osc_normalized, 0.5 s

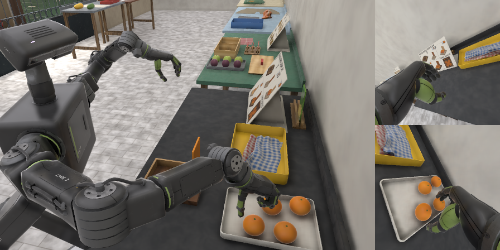R 615 -229 110, 3 -7 -100, 95 32 1, 77, tips 15 1 125, 24 93 126, 6 93 126, -10 40 66, -21 39 60. L 392 357 285, 30 6 -95, -94 -16 -31, 42, tips 15 -18 125, 21 -75 125, 4 -75 125, -12 -75 121, -28 -78 109. Base. Camera 407 -777 711, 4 86 -51, 100 -6 -2

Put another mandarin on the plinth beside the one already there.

[0.015, 0.007, -0.108, 0.000, 0.000, 0.000, -0.57, 0.000, 0.019, 0.000, 0.000, 0.000, 0.000, 0.000, -0.010, -0.003, 0.000, 0.000, 0.000, 0.000, 0.000, 0.000, -0.002, 0.000, 0.001, 0.000, 0.000, 0.000, 0.13, 0.000, 0.000, 0.000, 0.000, 0.000, 0.000, 0.000, 0.000, 0.000, 0.000, 0.000, 0.000, 0.000, 0.000, 0.000, 0.000, 0.000, 0.000]
